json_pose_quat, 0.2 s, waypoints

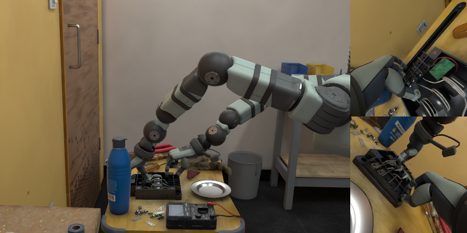R 525 266 30, 22 23 -95, 64 70 32, 5, tips 13 27 103, 13 52 106, 6 38 53, -9 36 46. L 562 400 23, -13 -16 -98, -78 -59 19, 30, tips 13 -10 91, 13 -68 91, 6 -36 62, -9 -34 56. Camera -260 1230 566, 61 -75 -26, -77 -63 3
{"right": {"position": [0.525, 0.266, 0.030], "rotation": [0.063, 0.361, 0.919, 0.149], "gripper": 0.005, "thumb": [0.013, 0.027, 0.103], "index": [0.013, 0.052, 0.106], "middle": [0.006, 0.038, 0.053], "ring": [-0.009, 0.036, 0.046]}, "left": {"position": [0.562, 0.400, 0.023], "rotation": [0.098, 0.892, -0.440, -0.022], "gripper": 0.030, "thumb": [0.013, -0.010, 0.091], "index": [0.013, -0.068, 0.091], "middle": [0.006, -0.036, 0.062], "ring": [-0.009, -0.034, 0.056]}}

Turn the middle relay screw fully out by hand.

{"right": {"position": [0.523, 0.264, 0.021], "rotation": [0.062, 0.355, 0.921, 0.146], "gripper": 0.000, "thumb": [0.014, 0.055, 0.091], "index": [0.021, 0.016, 0.083], "middle": [0.005, 0.038, 0.053]}, "left": {"position": [0.567, 0.401, 0.021], "rotation": [0.099, 0.892, -0.440, -0.022], "gripper": 0.029, "thumb": [0.013, -0.010, 0.090], "index": [0.013, -0.068, 0.092], "middle": [0.006, -0.036, 0.063]}}
